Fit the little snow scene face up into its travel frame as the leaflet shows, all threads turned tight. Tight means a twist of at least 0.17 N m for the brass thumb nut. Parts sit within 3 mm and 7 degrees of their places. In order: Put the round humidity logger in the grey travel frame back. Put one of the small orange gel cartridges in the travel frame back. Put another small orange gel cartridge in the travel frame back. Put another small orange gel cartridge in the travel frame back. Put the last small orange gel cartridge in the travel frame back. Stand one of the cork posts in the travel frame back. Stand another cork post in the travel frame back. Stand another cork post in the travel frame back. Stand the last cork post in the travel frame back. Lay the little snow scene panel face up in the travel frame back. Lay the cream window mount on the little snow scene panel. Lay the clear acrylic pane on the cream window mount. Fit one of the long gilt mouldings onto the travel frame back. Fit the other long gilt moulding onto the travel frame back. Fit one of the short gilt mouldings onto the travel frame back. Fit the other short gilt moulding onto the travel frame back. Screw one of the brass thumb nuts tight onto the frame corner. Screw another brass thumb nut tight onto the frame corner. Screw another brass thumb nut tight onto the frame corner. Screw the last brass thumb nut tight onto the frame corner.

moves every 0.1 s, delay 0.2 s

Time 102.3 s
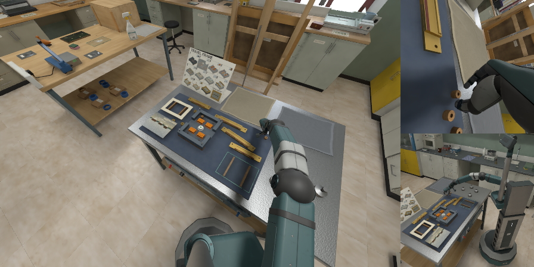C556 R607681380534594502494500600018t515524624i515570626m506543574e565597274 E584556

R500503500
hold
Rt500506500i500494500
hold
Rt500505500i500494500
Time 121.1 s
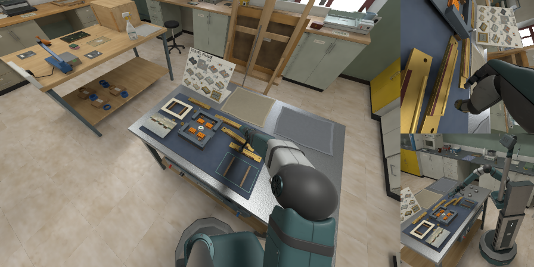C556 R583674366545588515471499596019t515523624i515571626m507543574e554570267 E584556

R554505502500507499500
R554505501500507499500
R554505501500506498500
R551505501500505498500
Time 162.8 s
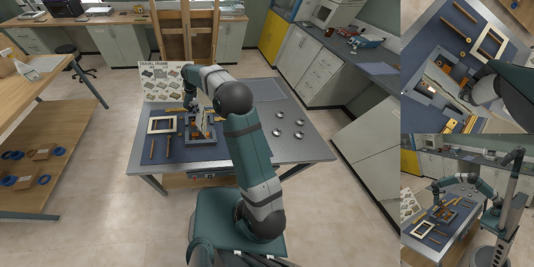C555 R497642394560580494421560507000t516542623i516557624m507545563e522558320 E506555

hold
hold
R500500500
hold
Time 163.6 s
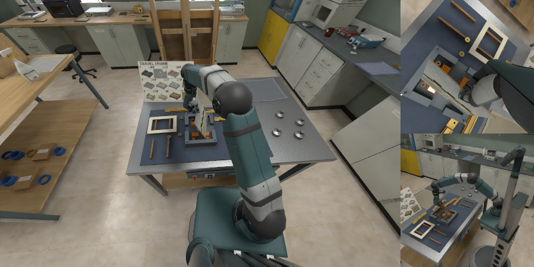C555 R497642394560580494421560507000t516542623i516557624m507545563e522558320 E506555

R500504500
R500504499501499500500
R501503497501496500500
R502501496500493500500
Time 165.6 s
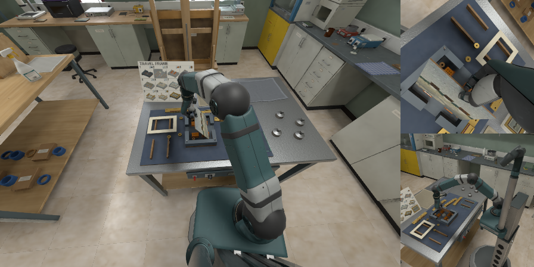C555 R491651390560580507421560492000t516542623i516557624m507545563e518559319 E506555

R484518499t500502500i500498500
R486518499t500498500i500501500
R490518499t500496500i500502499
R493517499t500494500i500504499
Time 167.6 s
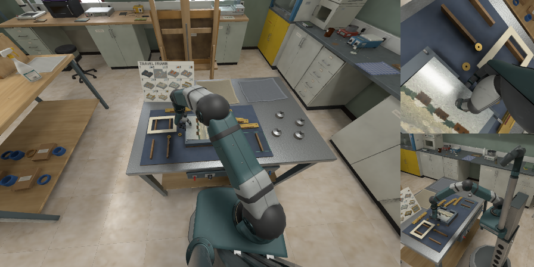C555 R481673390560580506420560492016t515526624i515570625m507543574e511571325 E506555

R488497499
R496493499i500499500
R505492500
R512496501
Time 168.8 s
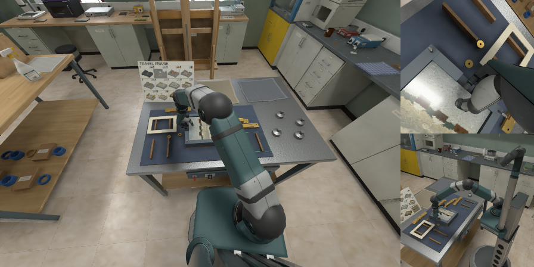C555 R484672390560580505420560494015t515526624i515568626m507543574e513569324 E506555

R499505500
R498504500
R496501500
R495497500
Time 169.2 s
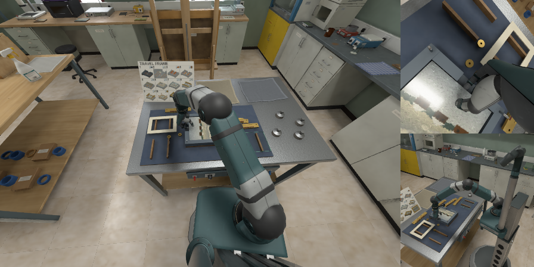C555 R484673390560580505420560494015t515526624i515568625m507543574e512570325 E506555

R495491499
R495485499
R497486500
R499493500
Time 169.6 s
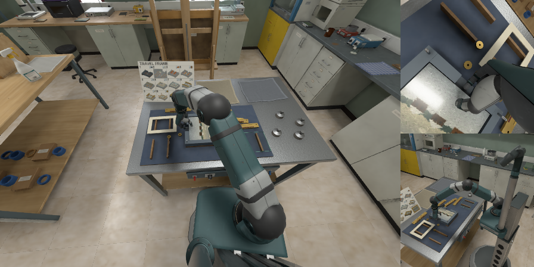C555 R482670389560580505420560494015t515526624i515568625m507543574e512569324 E506555

hold
hold
R491485495500498500500
R481471489500496500500
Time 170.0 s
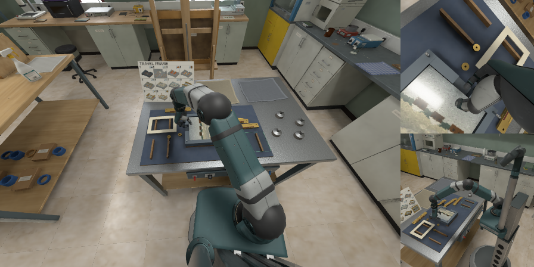C555 R481668389560580505420560494015t515526624i515568625m507543574e512569324 E506555

R471472482500493500500
R467482479500492500500
R477492486500495500500
R492497495
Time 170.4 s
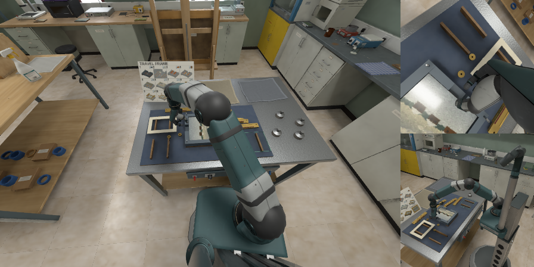C555 R472659384559580509421560488015t515526624i515568625m507543574e508564318 E506555

hold
hold
hold
B500500497
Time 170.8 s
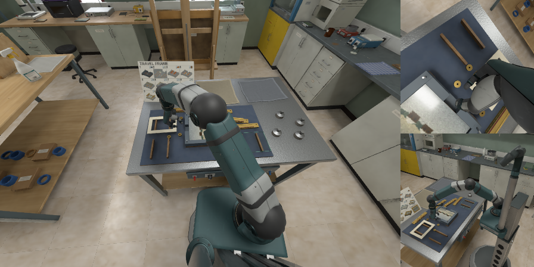C555 R468658382559580511421560486015t515526624i515568625m507543574e507564317 E506555

B500500490
B500500481
B500500473
R501500501 B500500466
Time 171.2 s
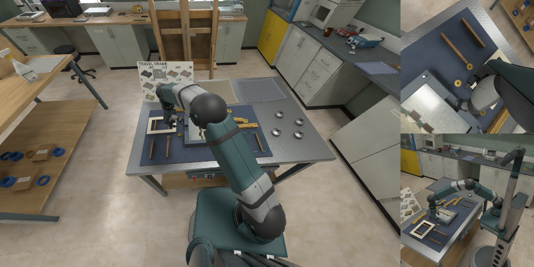C555 R468658382559580511421560486015t515526624i515568625m507543574e508564317 E506555

B500500459
B500500453
R501500500 B500500447
B500500441
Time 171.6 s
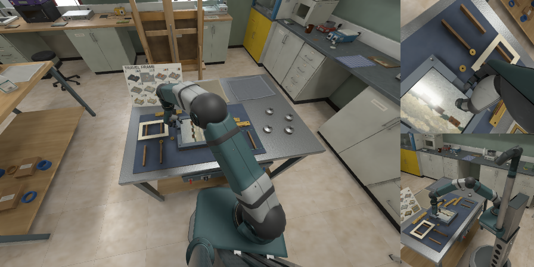C555 R468658382559580511421560486015t515526624i515568625m507543574e507564317 E506555

B500500435
B500500431
R501499500 B500500427
B500500423
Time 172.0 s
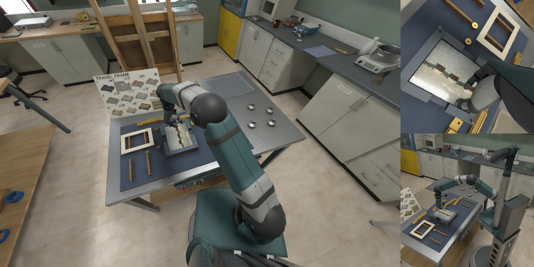C555 R469658382559580511421560486015t515526624i515568625m507543574e509564318 E506555

R501500501 B500500420
B500500417
B500500416
B500500415
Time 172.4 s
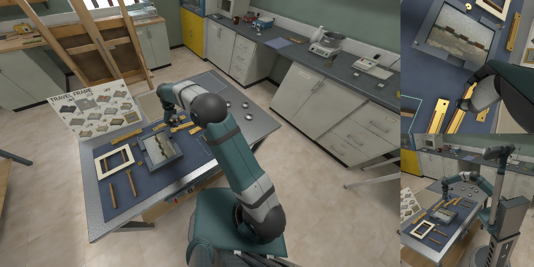C555 R469658382559580511421560486015t515526624i515568625m507543574e510564318 E506555

B500500415
B500500415
B500500417
B500500419
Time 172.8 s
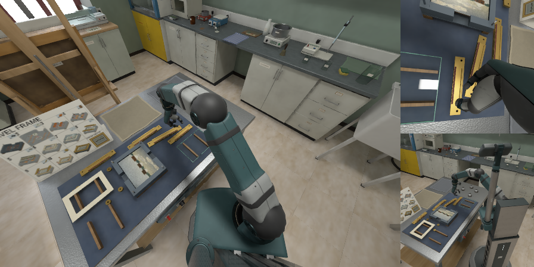C555 R469658382559580511421560486015t515526624i515568625m507543574e507564317 E506555

B500500421
B500500425
B500500430
B500500433
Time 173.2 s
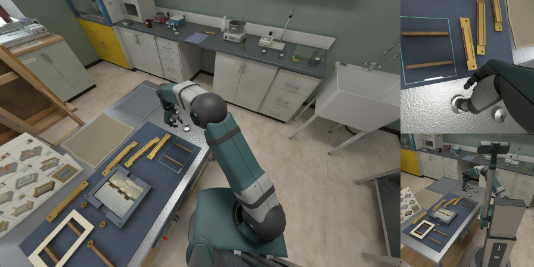C555 R469658382559580511421560486015t515526624i515568625m507543574e509564318 E506555

R500500499 B500500439
B500500444
B500500451
B500500457
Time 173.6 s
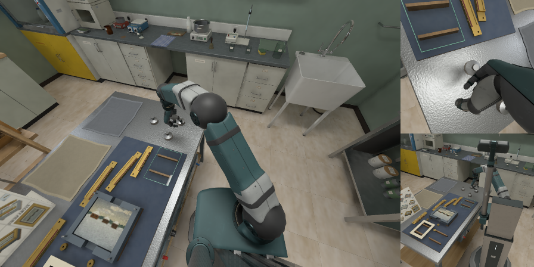C555 R469658382559580511421560486015t515526624i515568625m507543574e509564318 E506555

R499499500 B500500464
B500500470
B500500478
R500500499 B500500486
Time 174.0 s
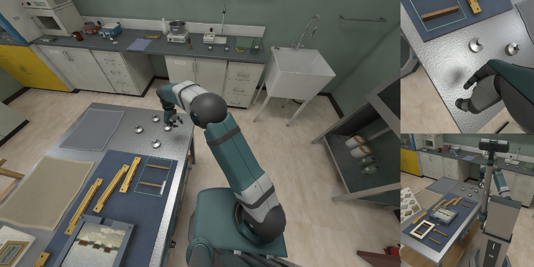C555 R468657382559580511421560486015t515526624i515568625m507543574e508564317 E506555

R499500499 B500500494
R499500499 B495500499
B484500501
B470500501
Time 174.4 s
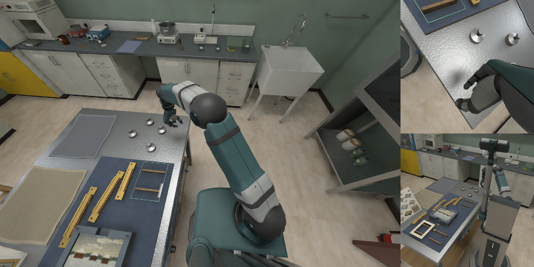C555 R468658382559580511421560486015t515526624i515568625m507543574e507564316 E506555

B458500501
B448500501
B441500500
B438500500
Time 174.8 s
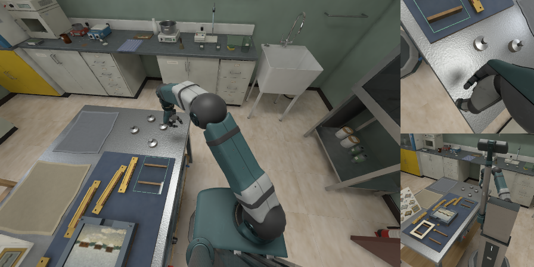C555 R468658382559580511421560486015t515526624i515568625m507543574e507564317 E506555

B437500501
B439500501
B444500500
B453500500
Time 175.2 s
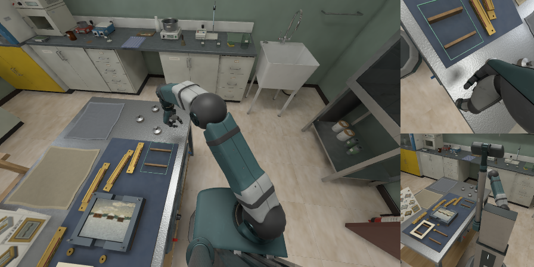C555 R468658382559580511421560486015t515526624i515568625m507543574e507564314 E506555

B463500500
B476500501
B490500501
B499500508
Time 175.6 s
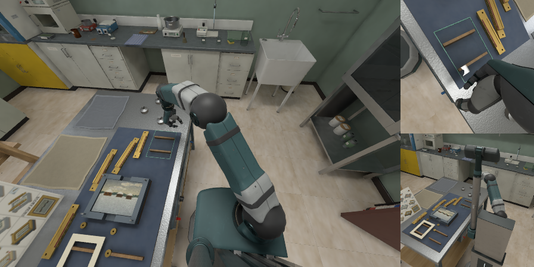C555 R468657382559580511421560486015t515526624i515568625m507543574e507564317 E506555

B501500523
R499500499 B500500542
B500500556
B500500564
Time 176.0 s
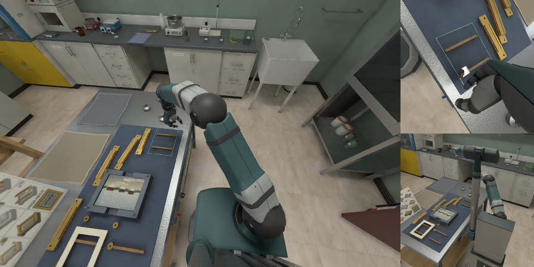C555 R468658382559580511421560486015t515526624i515568625m507543574e507564317 E506555

R500500500 B500500567
B500500564
R500499499500499500500 B500500555
R501500501 B500500542
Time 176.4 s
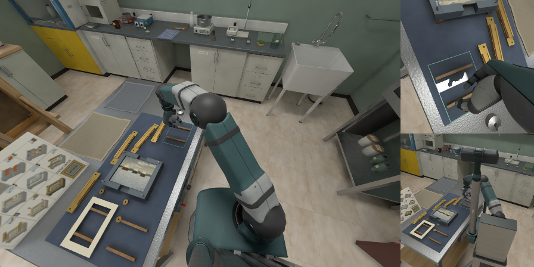C555 R468658381559580511421560486015t515526624i515568625m507543574e505564316 E506555

B500500525
hold
R502500501500501500500
hold
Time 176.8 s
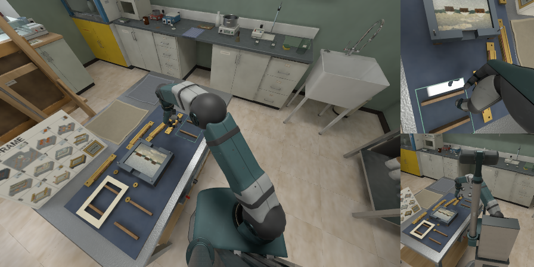C555 R468658382559580511421560486015t515526624i515568625m507543574e507564317 E506555

hold
hold
E501500
E514502
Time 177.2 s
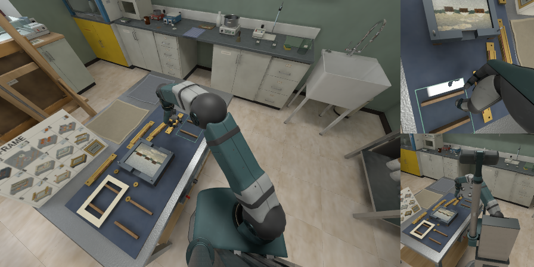C555 R468658382559580511421560486015t515526624i515568625m507543574e507564317 E506555

E542507
E576512
E603516
E615518
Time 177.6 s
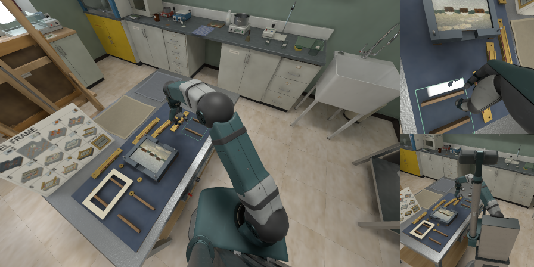C557 R497657386560580499420560502015t515526624i515568625m507543574e523564315 E517557

E607517
E580513
hold
hold
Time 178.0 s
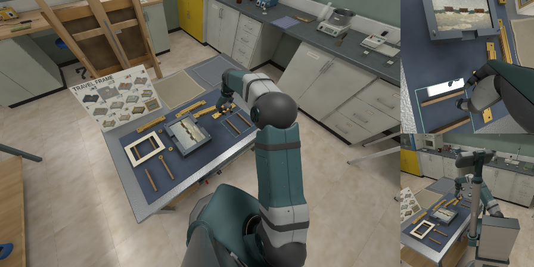C560 R560656375554580474428560535015t515526624i515568625m507543574e554563300 E542561

hold
hold
hold
hold
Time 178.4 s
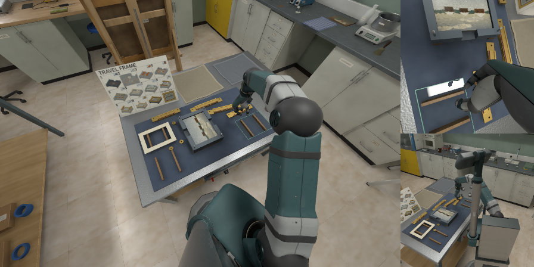C561 R566656373553580472429560538015t515526624i515568625m507543574e556563298 E544561

hold
R479502492500488500500t500499500i500501500
R458503484500475500500
R448503480500469500500
R448504480500469500500
R450505481500469500500
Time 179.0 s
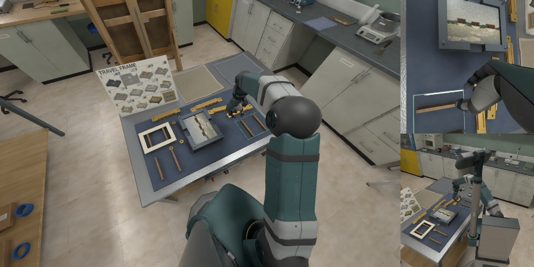C561 R552657368559580489422560515016t515525624i515569626m507543574e549558294 E544561

R451505481500469500500
R450504480500469500500
R451504481500470500500
R451504481499469500500
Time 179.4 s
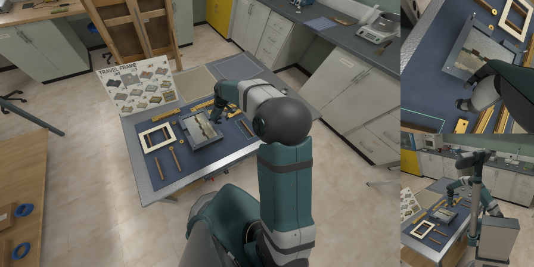C561 R527659360557580520424560474016t515525624i515569626m507543574e539553289 E544561

R452504481499469500500
R452504481500470500500
R452504481500470500500
R453505482500470500500
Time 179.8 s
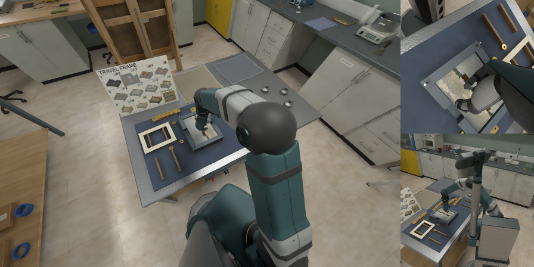C561 R506661353542580543444560443016t515525624i515569626m507543574e529552284 E544561

R453505482500469500500
R453504482500470500500
R453504483500470500500
R453505483500471500500
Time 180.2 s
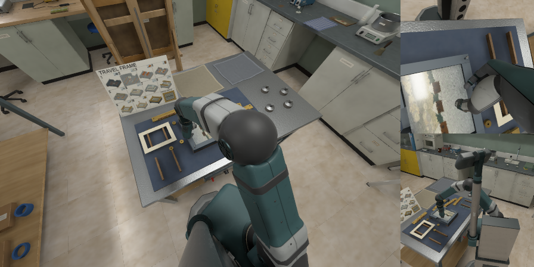C561 R484663346519580557475560424016t515525624i515569626m507543574e520552280 E544561

R453505484500471500500
R453504484500471500500
R453504484500472500500
R453504484500472500500
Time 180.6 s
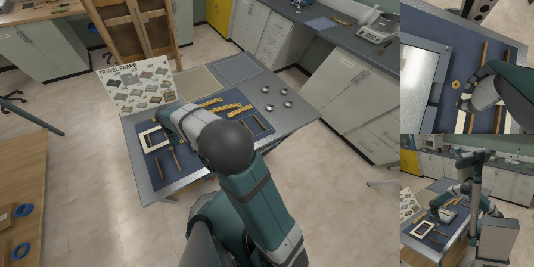C561 R465665340497580560505560420016t515525624i515569626m507543574e511556276 E544561

R455506485500474500500
R466515489500480501500
R479523493500488501500
R491517497500494501500
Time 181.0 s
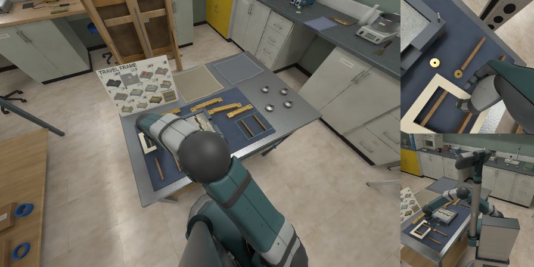C561 R446669334475580554533560427016t515525624i515569626m507543574e502562275 E544561

hold
R501500499500500500500
hold
R500502501
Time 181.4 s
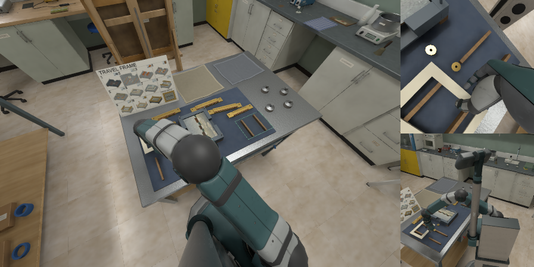C561 R444673333472580553537560429016t515525624i515569626m507543574e499565275 E544561

R501511501
R501520502
R498517507
R495508511
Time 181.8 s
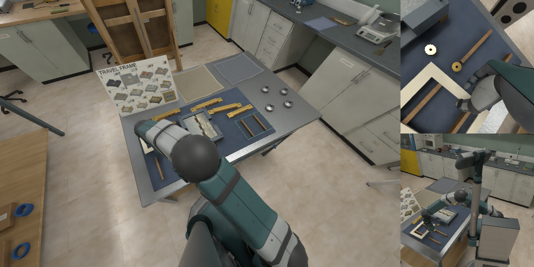C561 R444678333473580553537560429016t515525624i515569626m507543574e498567276 E544561

R497502508
hold
hold
Rt500504500i500495500
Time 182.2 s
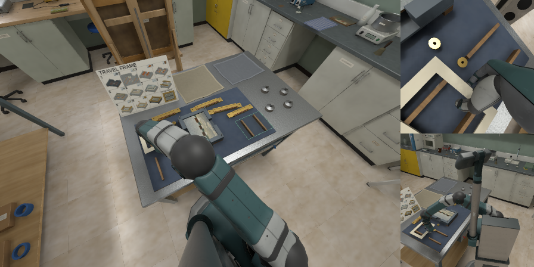C561 R442680336473580553537560429016t515525624i515569626m507543574e497571278 E544561

hold
Rt500504500i500494500
Rt500504500i500494500
Ri501494500
Rt500503500i501494500
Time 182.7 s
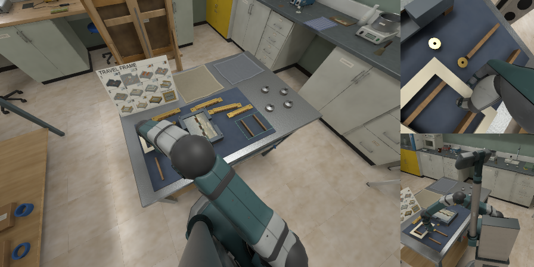C561 R442680336473580553537560429008t515530624i515563626m507543574e497571278 E544561

Rt500504500i501494500
Rt500499500i500498499
Rt500504499i500495498m500500499
Rt501509498i501492497m500500497
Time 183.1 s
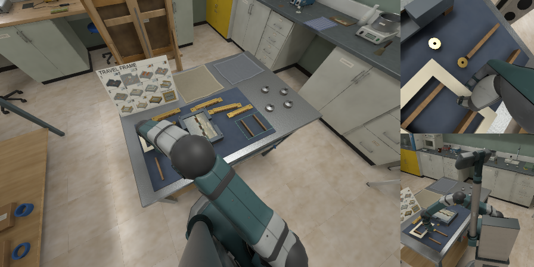C561 R442680336472580553537560429005t515531625i516558626m507543574e497571278 E544561

Rt501511497i502491497
Rm500500497
Rt501511497i502490497m500500497
Rm500500497
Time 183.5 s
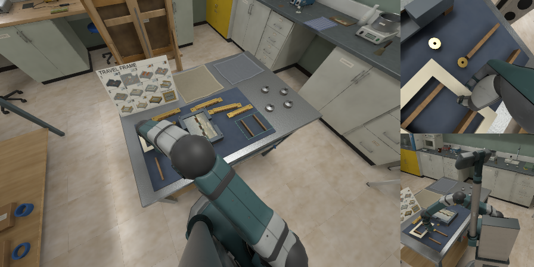C561 R442680336472580553537560429002t516533624i517556625m507543571e498571278 E544561

R500500500500500500500m500500497
R500499500
R500494500t501510497m500500497
R499488501
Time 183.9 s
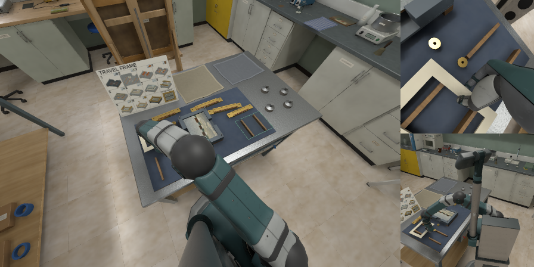C561 R442679336472580554537560429002t516532624i517556625m507544567e498570278 E544561

R498481503t501511497m500500497
R497475506
R496472509
R494471512t500509497i500494498m500501499
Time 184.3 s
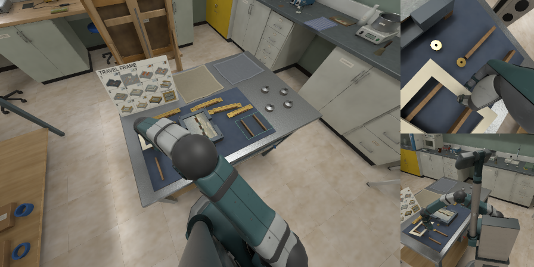C561 R442672338472580554537560429000t516535624i517553624m507544564e499568277 E544561

R492472515
R491475517m500501499
R491479518t501506498i501494498
R491480517
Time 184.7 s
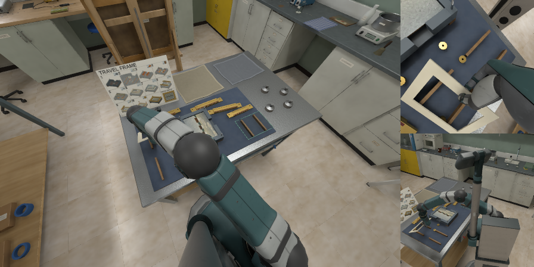C561 R438659345472580553537560429000t516538623i517552624m507545563e499568278 E544561

R494471512
R497459506
R498452503t501507498
R499455502500501500500
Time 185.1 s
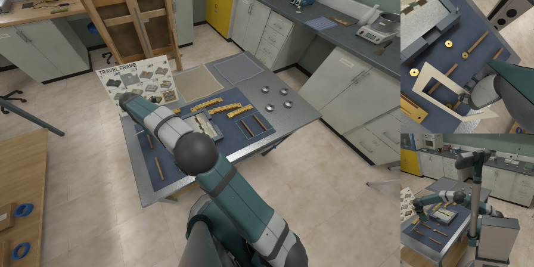C561 R436645349472580553537560429000t516538623i517551624m507545563e499570280 E544561

R499472502
hold
hold
hold
